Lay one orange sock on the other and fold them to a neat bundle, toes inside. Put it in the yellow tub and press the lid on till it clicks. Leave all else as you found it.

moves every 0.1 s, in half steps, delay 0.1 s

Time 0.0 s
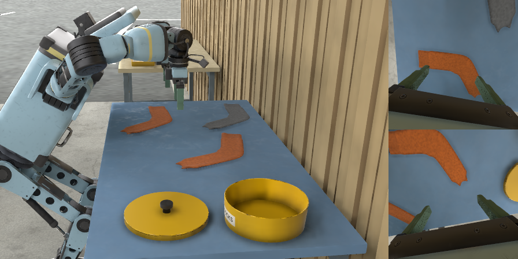C521 R489616608501600500512500401110e424569568 L472630729500600500511500401110e434589795

hold
B500499496
B502497485
B504495470
B505492456
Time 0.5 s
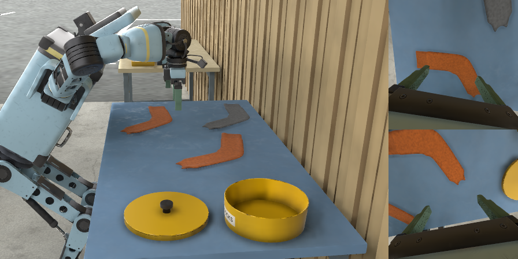C521 R487616604501600500509500400110e422569566 L473630725500600500508500400110e436589793

B506490444
B507488436
B507487430
B508487428
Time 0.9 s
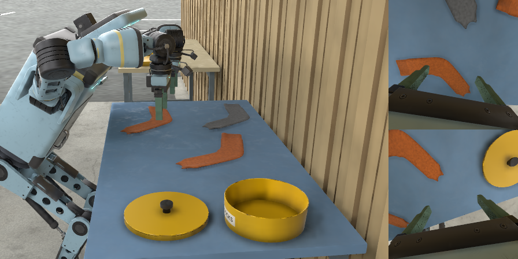C521 R474616578501600500491500400110e405569553 L481630699500600500491500400110e456589775

B508487429
B507488433
B506489441
B505491451
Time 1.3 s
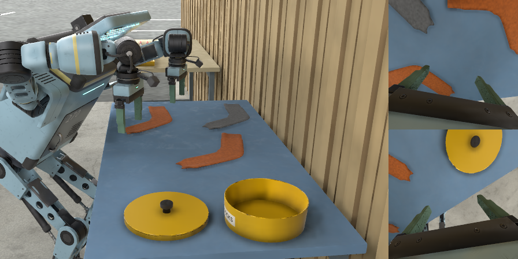C521 R453616550501600500471501404110e379569540 L485630667499600500470500405110e476589746

B504493464
B502496478
hold
hold
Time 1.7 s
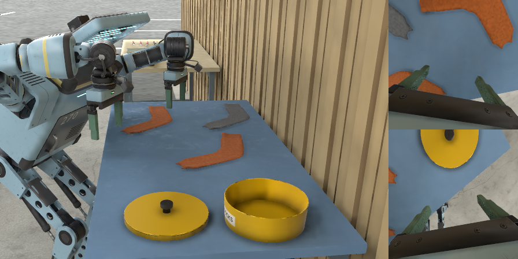C521 R441616538501600500462501408110e364569535 L484630652500600500461500408110e484589729

hold
hold
hold
hold
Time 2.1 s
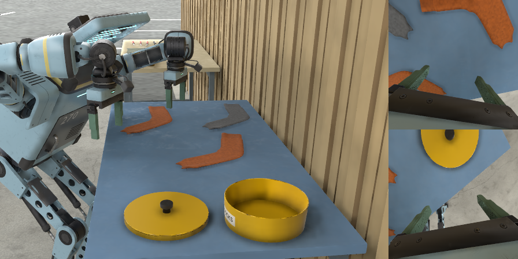C521 R441616539501600500462500408110e364569536 L484630653500600500462500408110e484589729

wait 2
R498500498
R496498496
R494494494500498498500
R491492491500498496500
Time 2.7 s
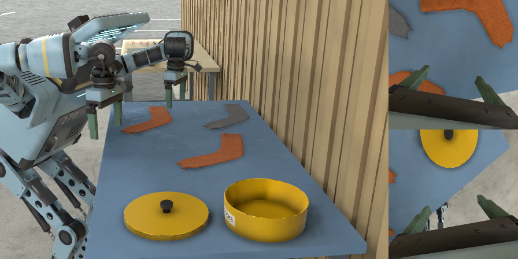C521 R441616538501600500462500408110e364569535 L484630653500600500462500408110e484589729

R485492487502498496500e480500499
R483490485502498496500e476500499
R481488483502496494500e472504496
R477488481502496494500e468506496
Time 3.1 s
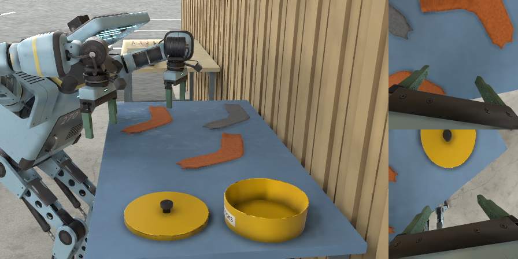C521 R437614535505600502464503407110e358570535 L484630653500600500462500408110e484589729

R473488478502496494500e466508496
R471488478502494492500e462510496
R469488478503492490500e460514494
R469488478505492490500e458518493
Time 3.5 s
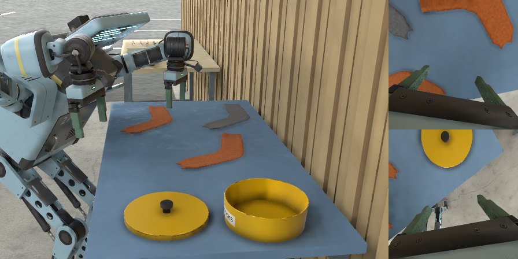C521 R432611531510599504468507405110e352571534 L484630653500600500462500408110e484589729

R467490478505490490500e458522493
R467492478505488488500e456528493
R467494480505488488500e456532493
R467498484505486486500e458534493
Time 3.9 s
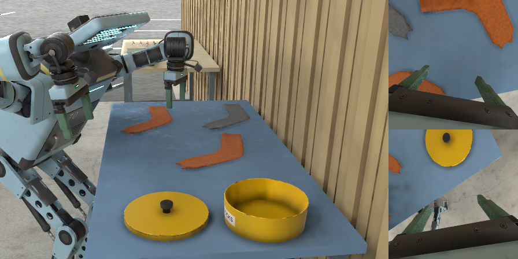C521 R424609526519598509478513403110e340578532 L484630653500600500462500408110e484589729

R471502488507484484500e458538493
R473504490507480484500e464544492
R476504493507478484500e468546492
R482508497505476482500e472550492
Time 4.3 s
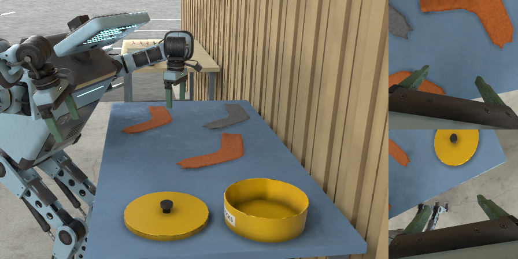C521 R418610524529594517494520402110e332588530 L484630653500600500462500408110e484589729

R488510501505474480500e479556491
R494510506505472478500e487560489
R499508512505470478500e495556490
R505510518503466476500e501558490
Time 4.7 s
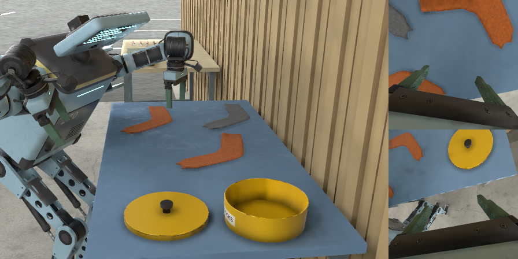C521 R416612524538588526515522404110e329597528 L484630653500600500462500408110e484589729

R513508523502464474500e509556489
R520504527500462474500e521556487
R526502530498462474500e529556486
R532500532496460472500
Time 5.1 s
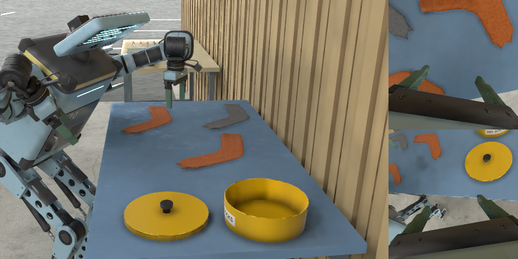C521 R420613530546579540548515414110e333613525 L484630653500600500462500408110e484589729

R540494533494460472500
R548490533492462471500e563540488
R556486533490462469500e569530490
R564484534486464469500e572528494
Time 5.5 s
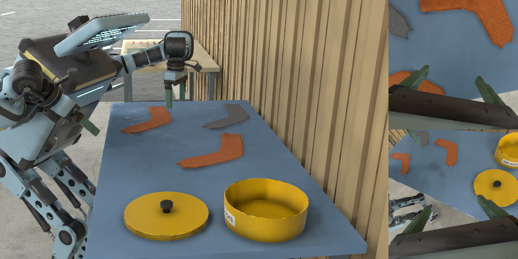C521 R430611538549572549573497432110e346622523 L484630653500600500462500408110e484589729

R572480534486466471500e584520497
R580478539483468475500e594508500
R585478545485472479500e600498504
R593480554487478485500e605494512
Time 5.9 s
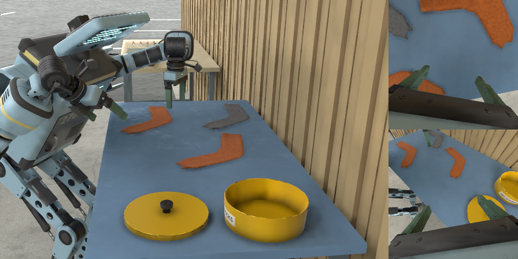C521 R445607545550568553584477451110e361625523 L484630653500600500462500408110e484589729

R596488564490482495500e609486521
R596502574495488510500e605474526
R591518580499498522500e600470532
R583530581500506530500e588470535
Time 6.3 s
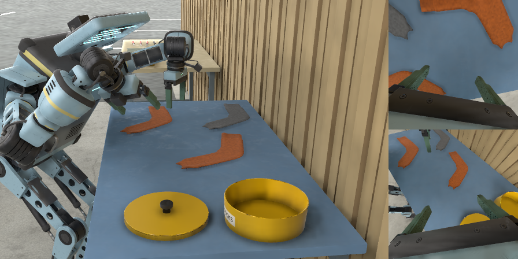C521 R468606562540573555590478463110e390620529 L484630653500600500462500408110e484589729

R573538581500512536500e584472541
R561542576498516538500e574472543
R552546569494518538500e567474544
R546546563490520535500e557470544
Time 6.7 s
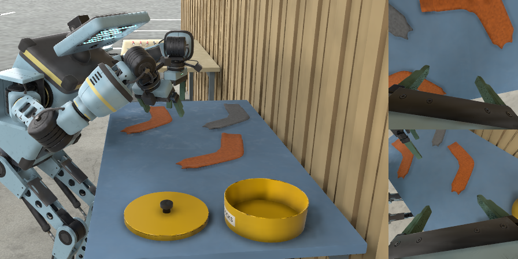C521 R481614577526582551589500455110e403615536 L485630653500600500462500408110e484588729

R541544559486522533500e551472545
R535540552484524529500e547468545
R529538546482524525500e543470545
R526534538481522521500e537474544
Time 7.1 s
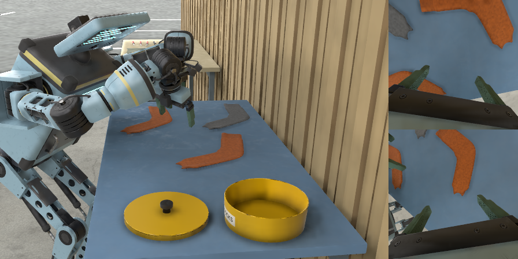C521 R489624589512592538579515440110e415608546 L484630653500600500462500408110e484589729

R522530531479522519500e533474544
R518526527479522515500e531474542
R517522523479522513500e526476540
R515516517481520509500e524476536
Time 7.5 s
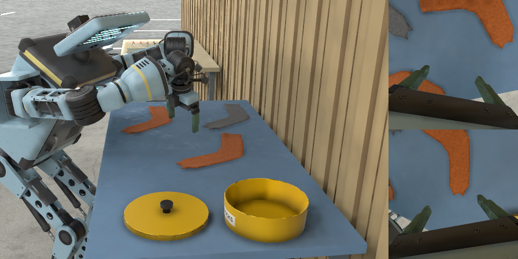C521 R494630597504598520563513424110e424601558 L485630653500600500462500408110e484589729

R513516513482518507500e518482533
R511512509484516505500e514484529
R510508507486514505500e510484527
R508506504488514503500e511488523
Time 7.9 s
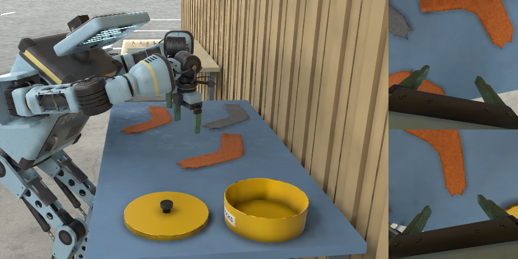C521 R497633599501600509554507416110e427598563 L484630653500600500462500408110e484588729

R508504504488512501500e509488521
R506504502490508501500e505490516
R504504502494504502500
R502500502498502500500
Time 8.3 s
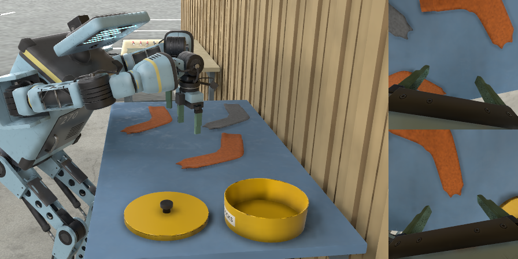C521 R498634600500600501547501412110e430595568 L484630653500600500462500408110e484589729

R500500500
hold
hold
R500510500498500500488 L541512511500526500488
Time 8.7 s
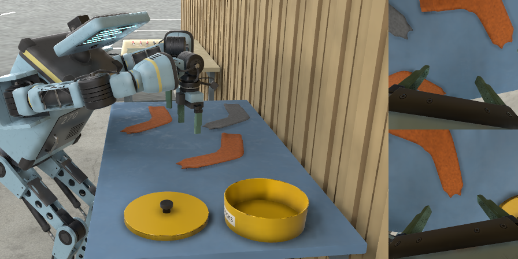C521 R498634600500600500546500411110e429595568 L484630653500600500462500408110e484589729

R500518500498502500477 L583524523500552500477
R502524500 L600532528500562500500
R502524500500500500484 L599530526500562500481
R500522500 L597528526500562500500e504520504
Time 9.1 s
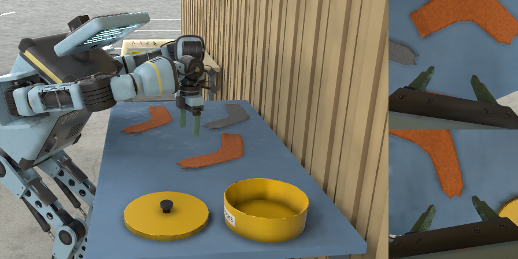C521 R498638600500600500546500411080e430597567 L501635657499600500431499428080e486594731

R498520500500500500488 L599528526500562498488
R498522500 L601528526500562498500
R500524500500500500489 L599530526500562498489
R502526500 L591534524500558498500
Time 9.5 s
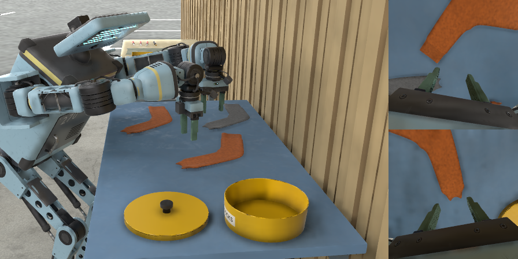C521 R498643600500600499546500411057e430600566 L523641663499600500406499466057e487599730

R500532500500500500493e500510496 L579538521500552498493
R500544500 L561548516500540498500
R498552498500500500495 L544556509500528498495
R500556498 L524558503500516498500
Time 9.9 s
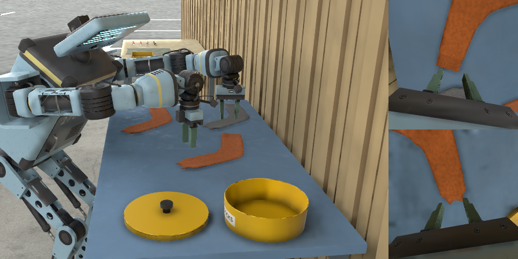C521 R498651600500600499546499411041e430603565 L538651667499600500400499500041e488604725

R500554500 L510554501e500518502
R500542502 L502540500
R498526500 L500524500
R500512500 L500514500
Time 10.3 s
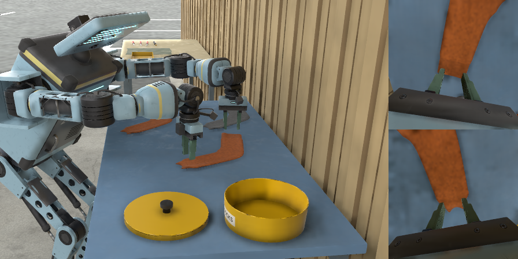C521 R498661600500600499546499411040e430609564 L540661667500600500400500504041e488609725

R500504500
hold
hold
R498504500 L500504498
R498514500500498500500 L500514494500502500500
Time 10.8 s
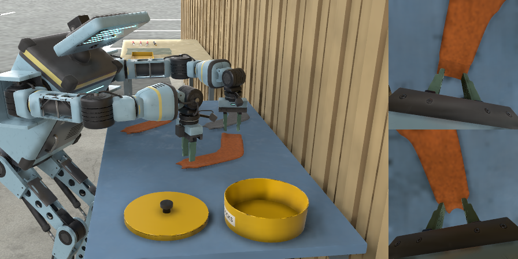C521 R498662600500600499546499411040e430610564 L541662667500600500400500504041e488610725

R496522500 L500522492500504500500
R494524500500496500500 L500524492
R496520500 L500520494500502500500
R498514500 L500512498
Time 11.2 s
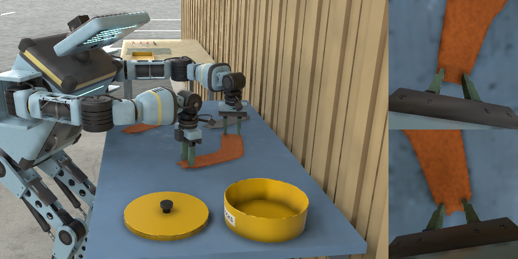C521 R497667599500600499548499412040e429612563 L540667665500600500400500506041e489612723

R500508500 L500508500
R500508500 L500506500
L502506500
L502506500
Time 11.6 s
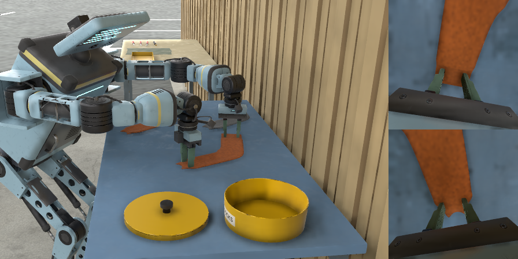C521 R497668599501600500548499412040e429613563 L540668665500600500400500507041e489613723

L500508500
L500510500
R500506500500500502490 L500508500500500500490
R502506500500500502490 L500508498500500500490
R502508500500500500490 L502508498500500500490
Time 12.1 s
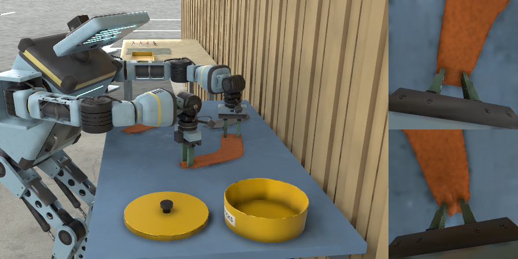C521 R497668600500600500548500412031e429613563 L540669665500600499400500507031e489613723

R504508502500500500500 L502508498500500500492
R504508500500500502493 L500508496500500500490
L500508496502500502492
R502506502500500500493 L500508496502500502491
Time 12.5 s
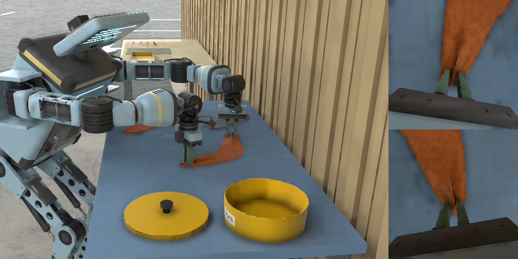C521 R498668600500600500548500412015e430613564 L540669665500600499400501507015e489613723

R504506502 L500508496500500500500
R504508502500500500495 L500508496500500500495
R504508502 L500508496500500500495
R504506500 L500508496
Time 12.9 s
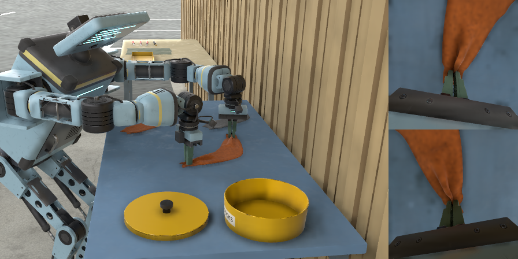C521 R498668600501600500548500412003e430613564 L540669664500600500400500506005e489613722

R504506502 L500508496
R504508502 L500508496
L500508496500500500490
hold
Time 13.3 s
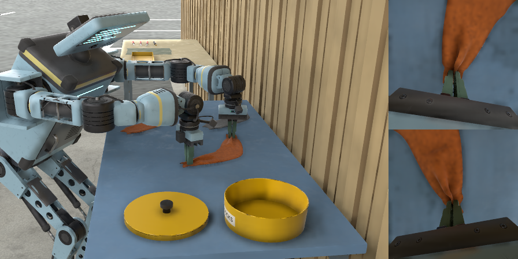C521 R499668600500600500548500412003e430613565 L540669664501600500400501506004e489613721

hold
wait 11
R502486500 L500486498
R502462500 L500464498
R502440500 L500440498
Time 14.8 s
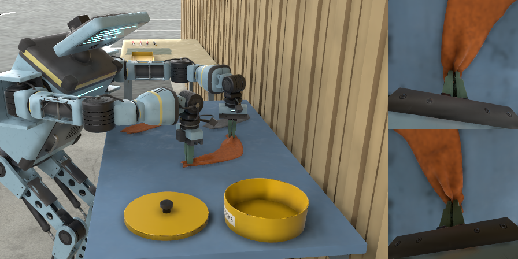C521 R499664600500600500548500412003e430611565 L541665663500600500400500506004e489612721

R500428500 L498428500
R500420500 L498420502
R496420500e498454506 L496420502
R486420497 L484420501500498502500
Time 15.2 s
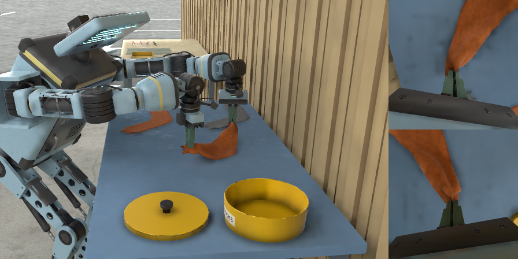C521 R499647600500600500548500412003e430603566 L540648664500600500400500506004e488604720

R476422493500498502500e494476494 L470422498e493458510
R463426490500496502500e479464479 L452426499500496500500e493458524
R451434487500496500500e468454466 L438434500500492500500
R441444486500494500500e461462458 L426446501500492502500
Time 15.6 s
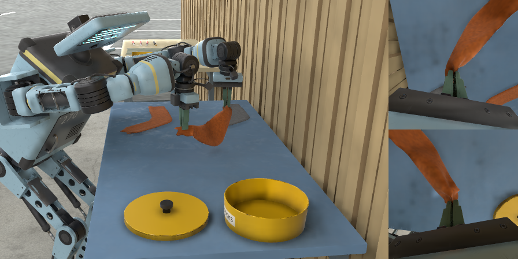C521 R491631598500600499550499413003e425594561 L530633664500600500400500503004e487596725

R433460484500494502500e455468453 L418458501500492502500
R427478482500494502500e451474449 L410476501500490502500e489474541
R425490481502492502500e449490447 L404490500500490502500e487472543
R427496482502492502500e453498451 L406498500500490502500
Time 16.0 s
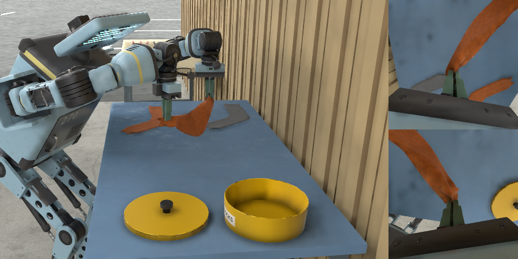C521 R476625595500600499554499416003e415589550 L511626664500600500400500496004e484591734

R433500484502494502500 L416502499500492502500
R451502489 L438502498500494502500
R468502492500498500500 L458502499500496502500
R484500495 L480500501
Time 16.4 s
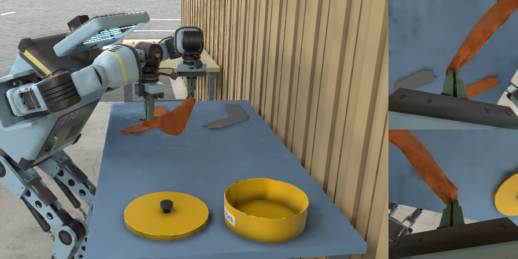C521 R464625592500600500557500418003e407590543 L497626664500600500400500492004e483590738

R496500500
R500500500500498502500
hold
R500500500500500500500
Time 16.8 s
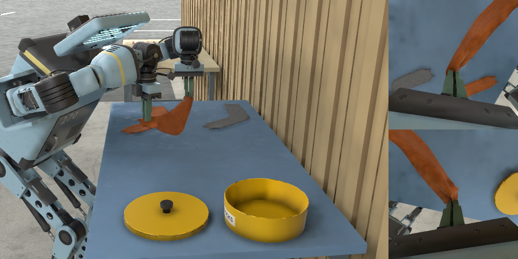C521 R464625592499600500558500418003e407590543 L496626664499600500400499492004e483590738

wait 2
B499501500
L500500500500498500500 B497505502
L500500500 B493511504
B489518506
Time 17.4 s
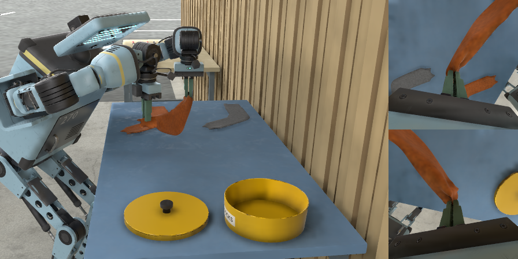C521 R464625592500600500557500418003e407590544 L496626665499600500400499491004e483590739

B485524507
B482529508
B480532510
B479533511
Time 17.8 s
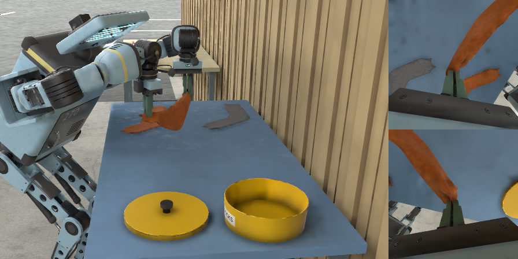C521 R463625608500600500559500420003e408590561 L494626682499600500401499488004e478590758

B479534511
B479533510
B480531509
B483528509
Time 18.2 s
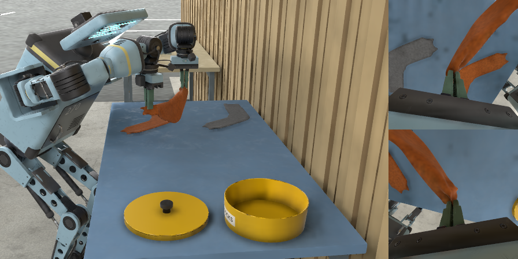C521 R462625629500600500562500422003e408590579 L491626703499600500401499485004e472590779

B486524508
R502502498 B489518506
B492512503
hold
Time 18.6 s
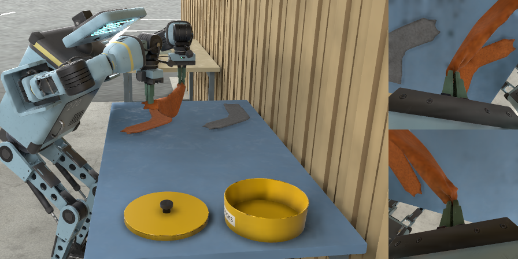C521 R461625642500600499564500423003e409590588 L488626716499600499401499483004e469590789

B499501501
hold
B499502501
B498503500
